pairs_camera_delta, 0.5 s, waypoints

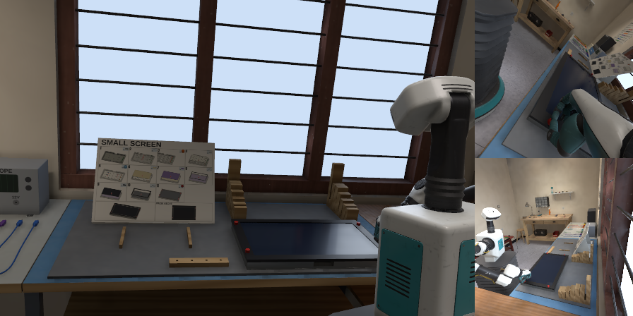R 470 288 1301, -13 96 24, -98 -8 -20, 0, tips 17 39 105, 20 51 107, 6 44 73, -10 40 65, -21 39 59. Base. Camera 1433, 8 -96 -25

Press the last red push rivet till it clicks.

position x=-1 y=+13 z=+2 thumb thumb_x=+0 thumb_y=+4 thumb_z=+1 index index_x=+0 index_y=+0 index_z=+0 middle middle_x=+0 middle_y=+0 middle_z=+1 ring ring_x=+0 ring_y=+0 ring_z=+1 little little_x=+0 little_y=+0 little_z=+0 | base forward=+0 left=+0 turn_left=+0.0
